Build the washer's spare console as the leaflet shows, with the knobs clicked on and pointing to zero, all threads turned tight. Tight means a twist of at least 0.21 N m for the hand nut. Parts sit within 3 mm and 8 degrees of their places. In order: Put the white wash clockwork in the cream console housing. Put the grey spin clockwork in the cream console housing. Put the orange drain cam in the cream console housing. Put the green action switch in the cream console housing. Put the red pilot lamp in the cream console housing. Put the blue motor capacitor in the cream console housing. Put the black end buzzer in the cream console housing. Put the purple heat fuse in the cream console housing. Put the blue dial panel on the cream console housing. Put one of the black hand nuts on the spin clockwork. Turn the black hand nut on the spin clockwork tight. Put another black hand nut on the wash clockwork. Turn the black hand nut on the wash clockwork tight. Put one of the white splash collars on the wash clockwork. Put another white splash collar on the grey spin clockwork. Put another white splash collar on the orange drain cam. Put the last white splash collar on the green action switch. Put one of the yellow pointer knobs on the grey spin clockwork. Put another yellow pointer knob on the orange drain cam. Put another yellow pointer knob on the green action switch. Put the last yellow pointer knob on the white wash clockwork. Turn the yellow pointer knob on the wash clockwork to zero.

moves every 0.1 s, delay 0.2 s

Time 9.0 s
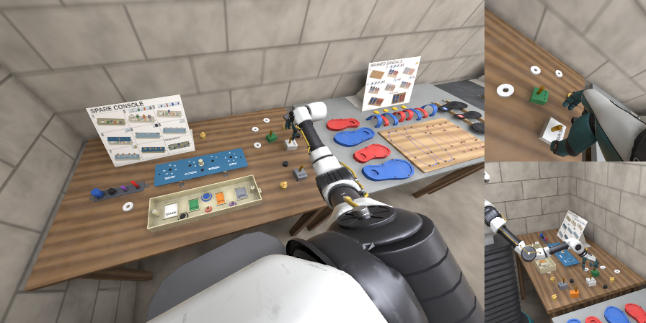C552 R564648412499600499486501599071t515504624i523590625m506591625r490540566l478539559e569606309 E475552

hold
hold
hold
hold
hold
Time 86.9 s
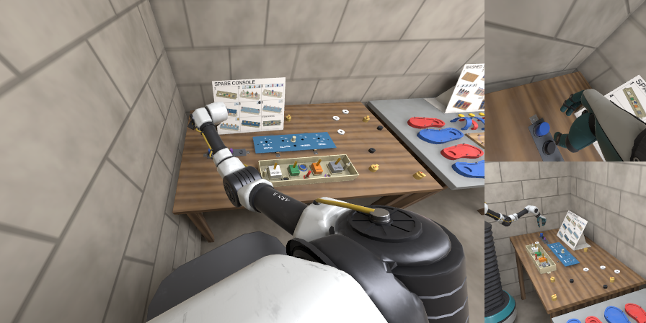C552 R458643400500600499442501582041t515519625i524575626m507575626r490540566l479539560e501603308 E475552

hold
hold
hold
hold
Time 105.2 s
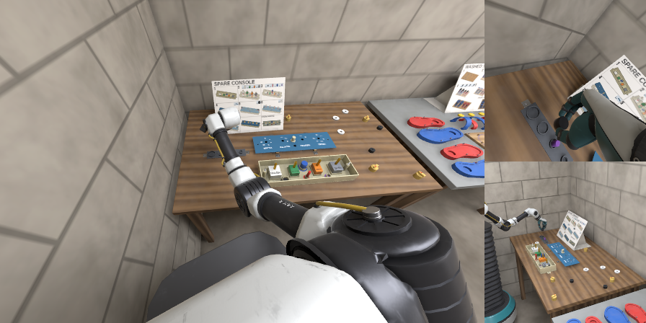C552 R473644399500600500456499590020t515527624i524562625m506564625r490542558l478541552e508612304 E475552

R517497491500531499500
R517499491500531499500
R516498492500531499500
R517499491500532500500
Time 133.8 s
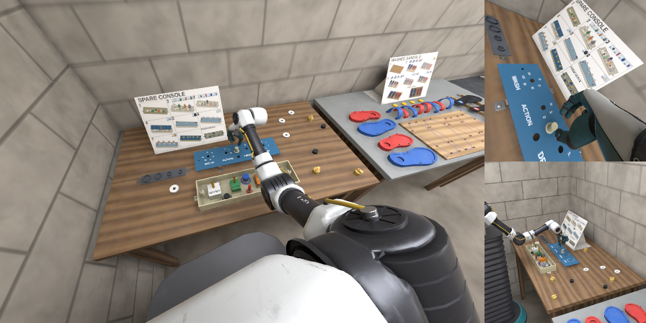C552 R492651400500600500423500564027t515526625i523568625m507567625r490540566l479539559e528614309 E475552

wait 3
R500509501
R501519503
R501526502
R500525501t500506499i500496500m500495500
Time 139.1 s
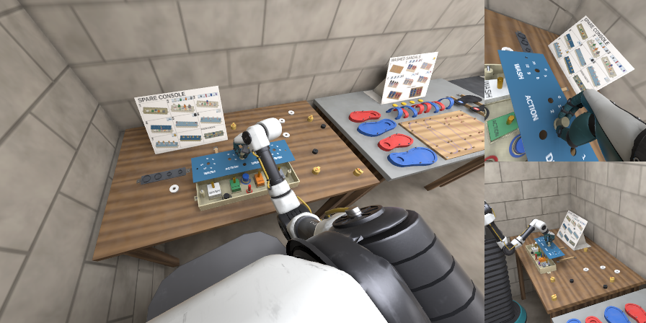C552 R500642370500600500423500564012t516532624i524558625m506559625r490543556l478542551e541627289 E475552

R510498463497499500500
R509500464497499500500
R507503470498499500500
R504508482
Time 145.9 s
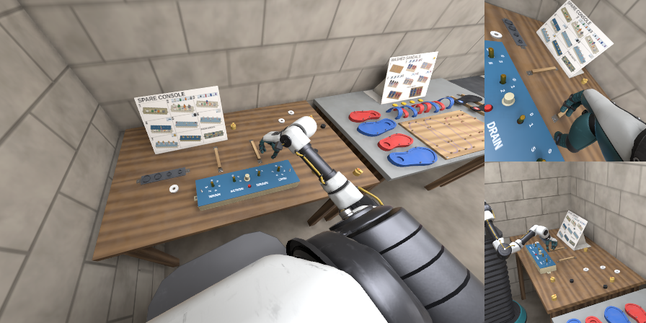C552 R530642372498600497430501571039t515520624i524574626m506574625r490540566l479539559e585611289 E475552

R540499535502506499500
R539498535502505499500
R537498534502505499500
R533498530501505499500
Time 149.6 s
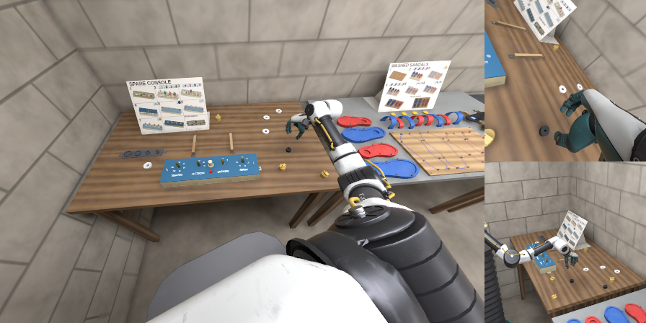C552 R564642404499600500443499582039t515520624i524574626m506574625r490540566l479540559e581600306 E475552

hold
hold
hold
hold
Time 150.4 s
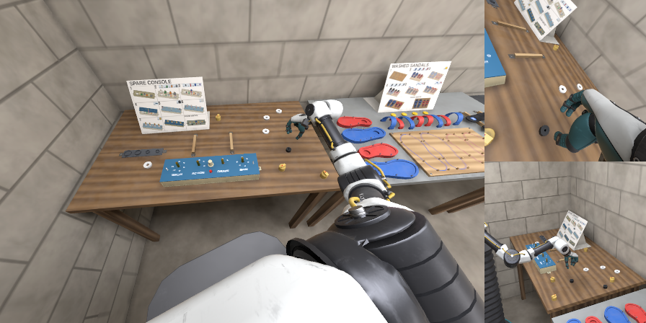C552 R565642404499600500443500582039t515520624i524574626m506574625r490540566l479540559e582600306 E475552

R500526501
R500522501500499499500
R499513500
hold
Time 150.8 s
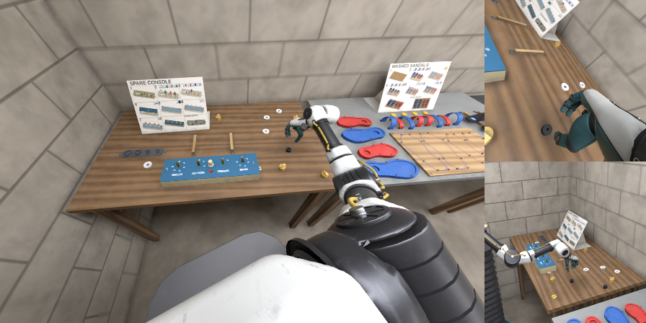C552 R565650405499600500443500582039t515520624i524574626m506574625r490540566l479540559e579602306 E475552

hold
hold
R500498498
hold
hold
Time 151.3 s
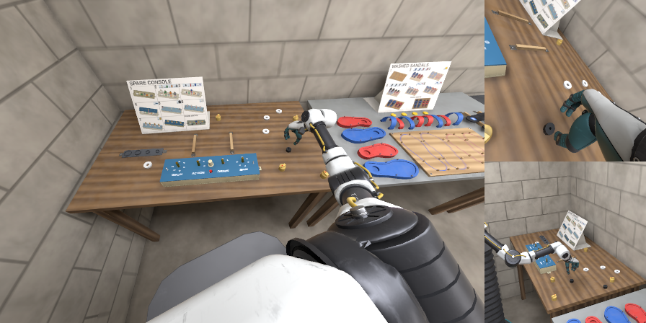C552 R565654405500600500442500581039t515520624i524574626m506574625r490540566l479540559e577603307 E475552

hold
hold
hold
hold
R500497498
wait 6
R501511500
R502525501
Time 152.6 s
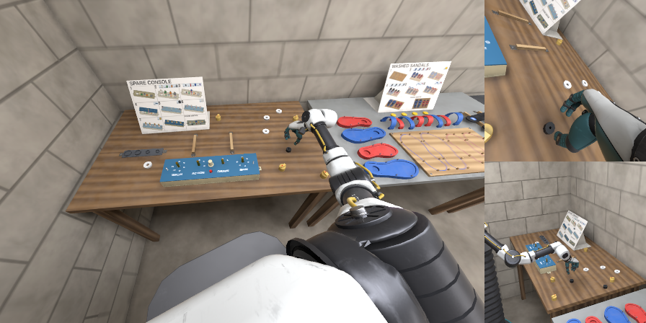C552 R565653405500600500442500581039t515520624i524574626m506574625r490540566l479540559e578603307 E475552

R501533500
R501534500t500505500i500494500m500495500
R500528499
R499521498i500494500m500495500
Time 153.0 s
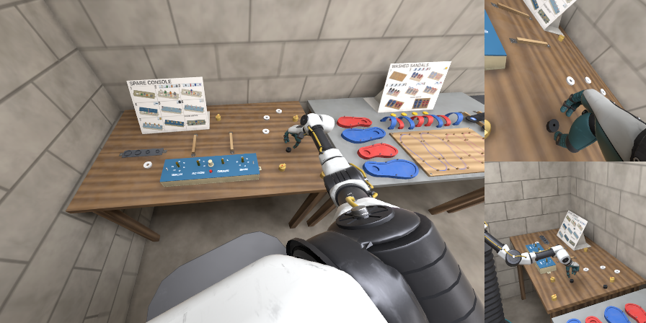C552 R566663406500600500442500581039t515520624i524574626m506574625r490540566l479540559e573605308 E475552

R499510498t500504500i500494500m500495500
Rt500504500i500494500m500495500
Rt500504500i500494500m500495500
R499498498t500502499i499498499m500499499
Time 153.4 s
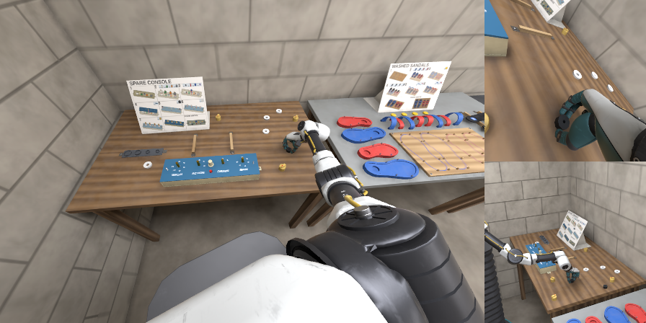C552 R567673406500600500442500581027t515525624i524567626m506567626r490540566l479540559e568605311 E475552

Rt501508498i499496498m500497498r500500498l500500499
Rt501514497i499494498m500495498r500500497l500500497
Rt501515496i499493498m500494498
Ri499492498m500493498r500500497l501500497
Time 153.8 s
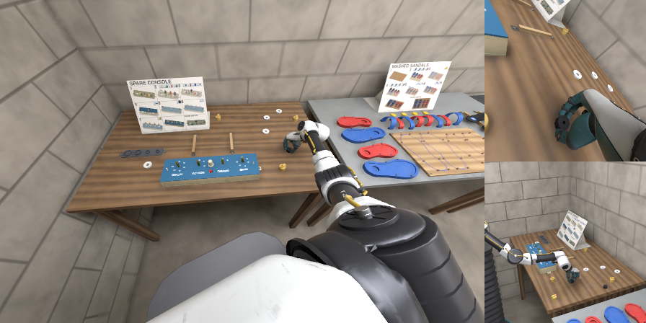C552 R566673406500600500442500581024t515526624i524564625m506565625r490540566l479540559e568605311 E475552

Rr500500497
R500491499l501501498
R500481499i498492498r500500497l500500498
R500468498
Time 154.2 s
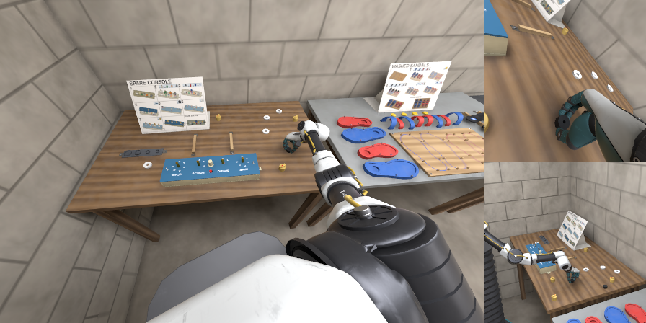C552 R566673406500600500442500581022t515527624i525564625m506565625r490540562l479540555e568605311 E475552

R500459497r500501497l500500498
R498452497
R496447497500499501500
R488452492500493501500r500501498l500501499
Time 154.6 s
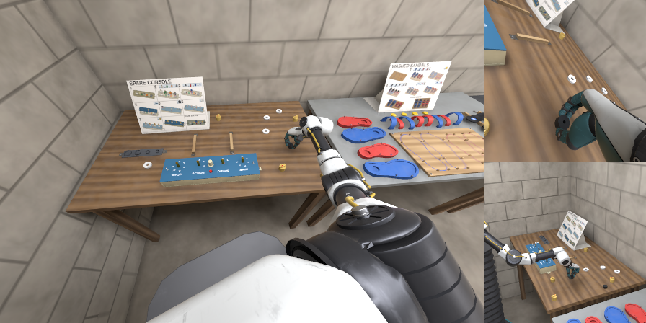C552 R567662406500600500442500582022t515527624i524564626m506565625r490540559l479540553e574605308 E475552

R475466483500484500500
R462482476500477500500
R456493472499473500500r499501499l500501499
R452497471499471500500
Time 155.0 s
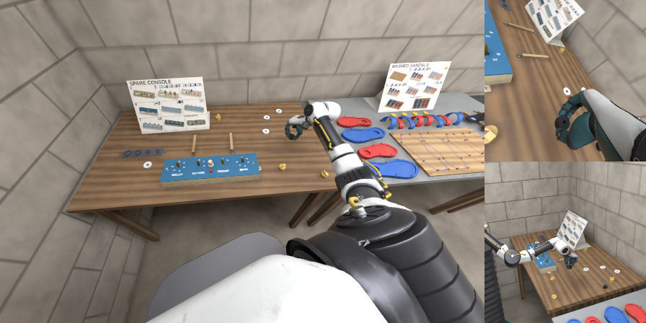C552 R561644403500600501433500575022t515527624i524563626m506565625r490542557l478541552e581601306 E475552

R451499470500470501500
R450499470500470501500
R451499470500470500500
R452498471500471500500
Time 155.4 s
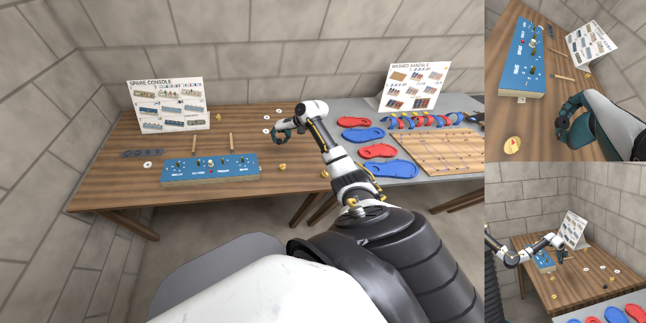C552 R542642391500600501409500542022t515527624i524563626m506565625r490542556l478542551e578605305 E475552

R456498473499473500500
R461498476499476501500
R468499480499481500500
R478499487500487500500
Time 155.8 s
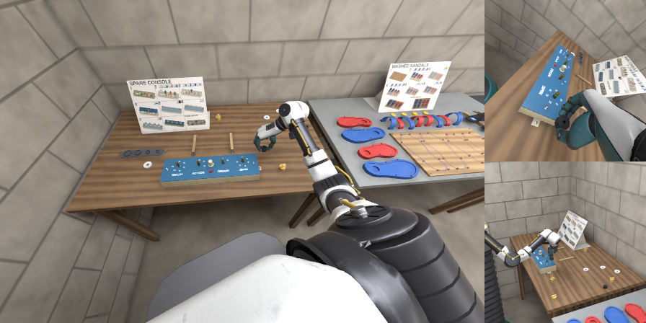C552 R523642379500600501400500503022t515527624i524563626m506565625r490543556l478542551e566611306 E475552

R489498493
hold
hold
hold
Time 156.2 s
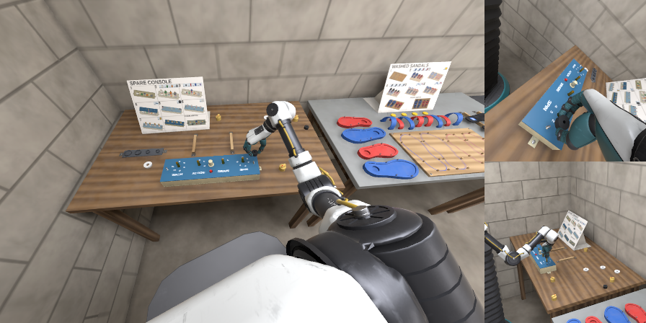C552 R514642374500600501402500483022t515527624i524563626m506565625r490542556l478542551e557614307 E475552

hold
hold
R499499499
hold
hold
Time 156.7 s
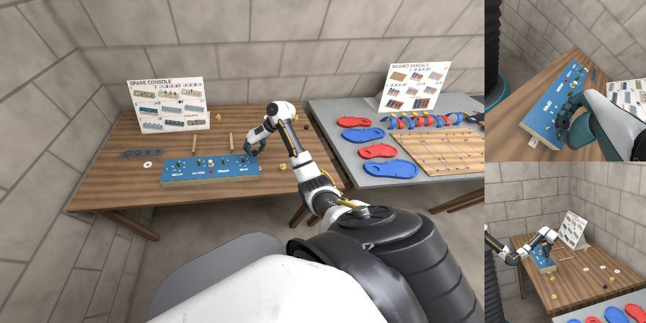C552 R514642374500600500401500483022t515527624i524563626m506565625r490542556l478542551e557614307 E475552

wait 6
R499513498
R499526497
R499529496
R499522498
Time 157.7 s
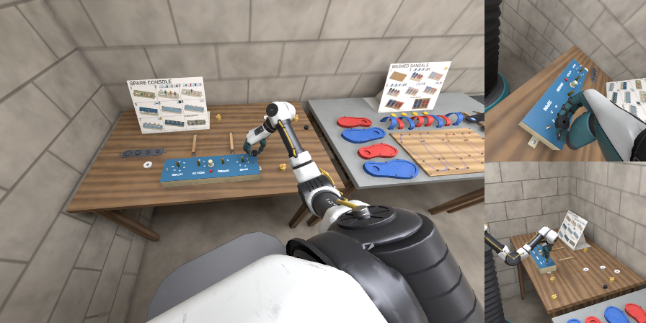C552 R514642374500600501401500483022t515527624i524563626m506565625r490542556l478542551e556614307 E475552

R500512499
R500503499
hold
hold
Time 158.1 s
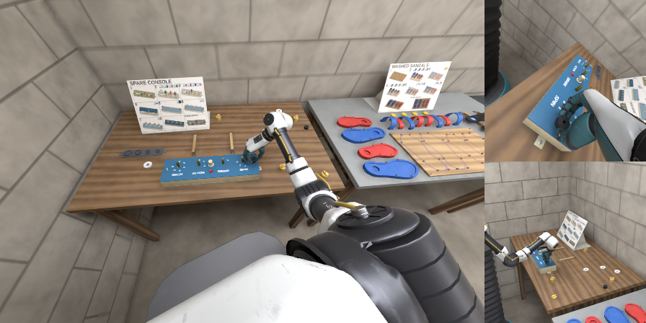C552 R514654373500600500401500483022t515527624i524563626m506565625r490542556l478542551e555617304 E475552

hold
R499499498
R499501499
R499503499
R499503499
R499504498
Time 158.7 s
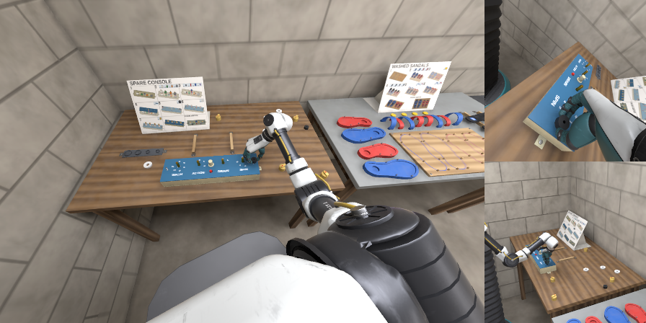C552 R514655373500600500401500483022t515527624i524563626m506565625r490542556l478542551e555617304 E475552

R499504499
R500503499
R500503499
hold
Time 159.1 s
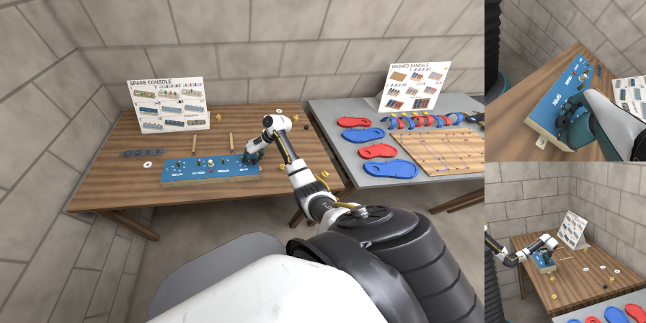C552 R514657373500600500401500483022t515527624i524564626m506565625r490542556l478542551e554617304 E475552

R500500498
hold
hold
R500500499499522499500t502517495i499491497m499491496r500501500
R499499500499545499500t502518495
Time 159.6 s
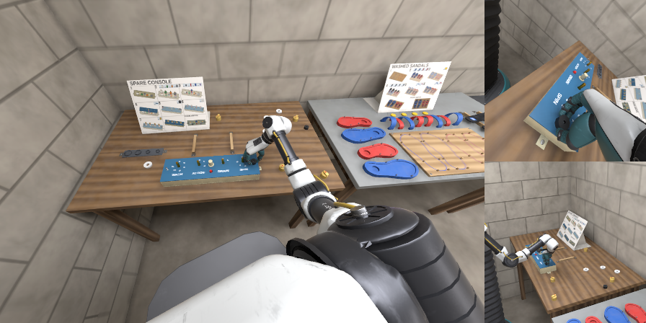C552 R514658373500600501401500483022t515527624i524563626m506565625r490542556l478542551e554617304 E475552

R500498499500556500500
R500498499501557500500i498491497m500492497
R499499499501556500500
R499499499501555500500
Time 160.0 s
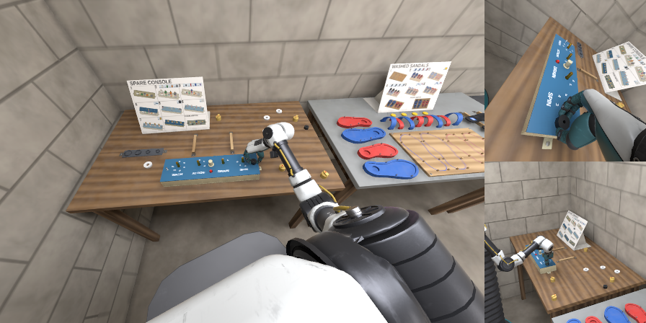C552 R514658374501600499406501533021t515528624i525563625m506564625r490543556l478542551e559622294 E475552

R499498499501556500500
R500498499500555499500
R500499499500555499500
R500499499500557499500
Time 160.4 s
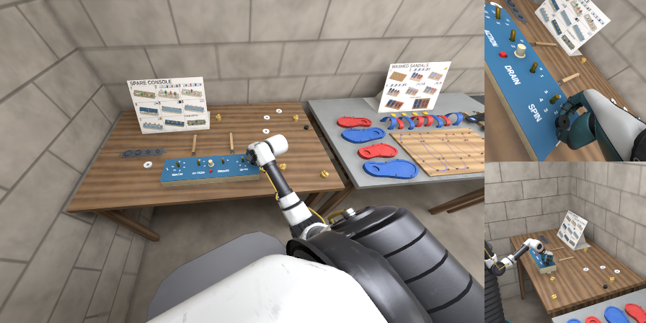C552 R514658374499600500458500591021t515528624i525563625m506565625r490543556l478542551e548630279 E475552

R500498499500557499500
R500498499500557499500
R499498499500557498500
R499498499500557498500
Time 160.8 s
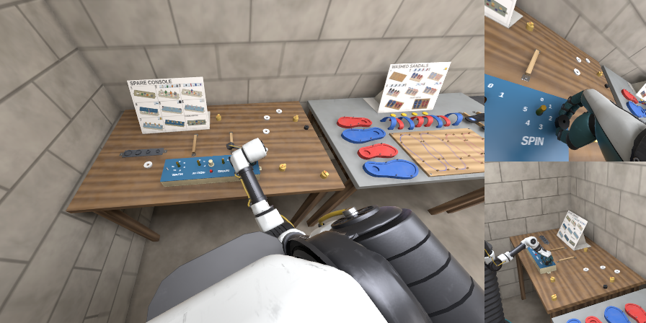C552 R514658374499600499536501593021t515528624i525564625m506565625r490543556l478542551e527631277 E475552

R499498499500557499500
R499498498500556500500t502515496m500492497
R500498498500540500500t501506499i499496499m500497499
R500498498500518500500t500499500i500501500m500501500
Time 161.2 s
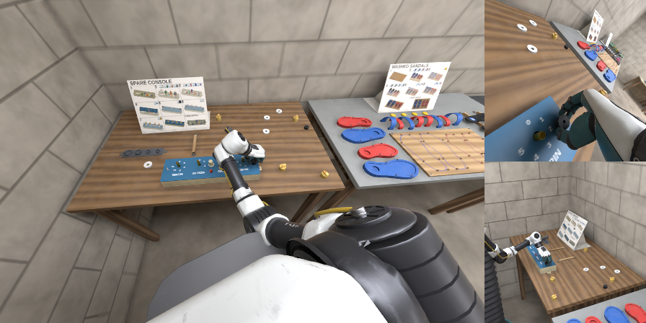C552 R514658374500600500593500537021t515528624i525564625m506565625r490543556l478542551e514624288 E475552

R499498498500503500500t500497500i500503500m500503500
R499498498500495500500t500497500i500504500m500504500
R499499499500476500500
R500499499500455500500t500499500
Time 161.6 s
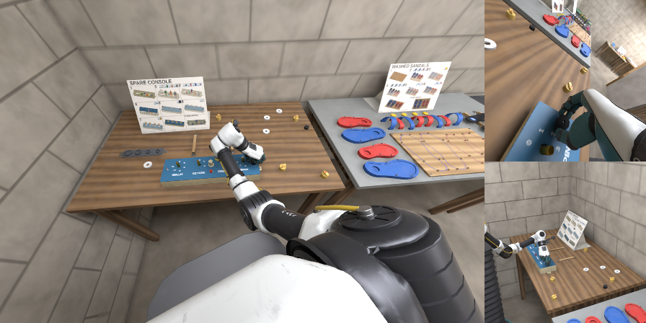C552 R514658373500600500600500502025t515526624i525565626m506566625r490543556l478542551e512618296 E475552

R500498499500444500500i500502500r500499502l500499501
R500497499501440500500i499502500r500500504l501498505
R500498499501440500500r500499504l500499504
R500498499501440500500r500497504l501498504
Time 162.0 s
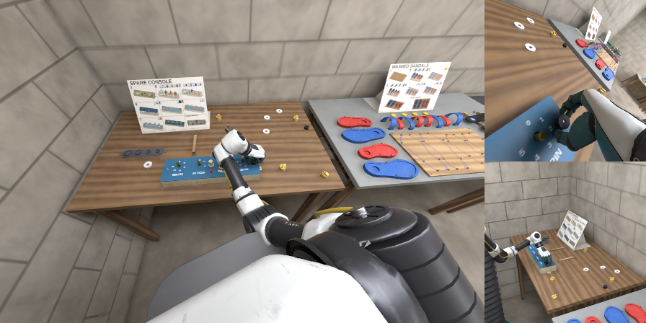C552 R514659374500600499584501554030t515524624i525569625m506569625r490543556l478542551e516626285 E475552

R500498500501441500500r500497504l501498503
R500498500501443501500r500499505l501499503
R499498499500444501500
R499497499500445501500r500500502l500500501
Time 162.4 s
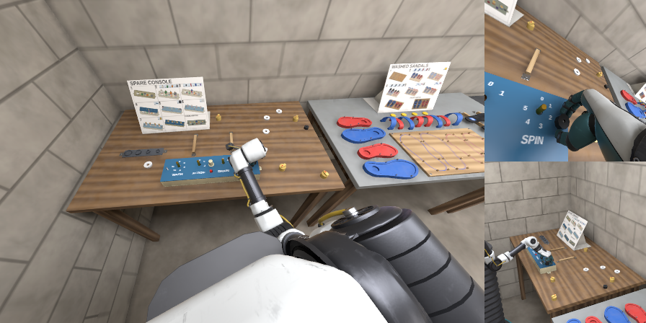C552 R514659374501600499516501599030t515524624i524570625m506569625r490540562l479539556e531632276 E475552

R499497500500445501500r500500501l500500501
R499498499500445501500l500500501
R499498499500444501500t500504500i500495500m500495500
R499497500500443501500
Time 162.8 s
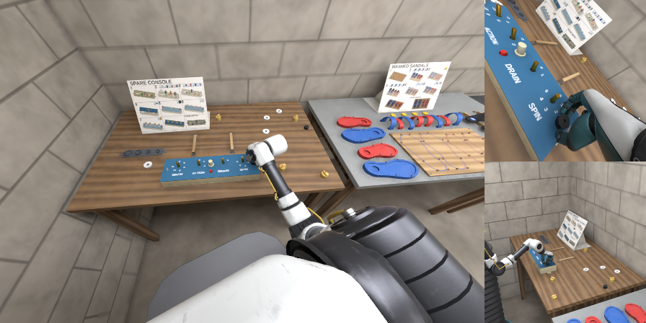C552 R514659374501600500440501580030t515524624i524570625m506569625r490540565l479539559e552629282 E475552

R499496500499448502500t500504500i500494500m500498500
R499496500499466502500t500499500i500494500m500501500
R499497500500491501500t500504499i499498499m500498499
R500498499500522500500t500512497i499495498m500494498r500500498l500501499
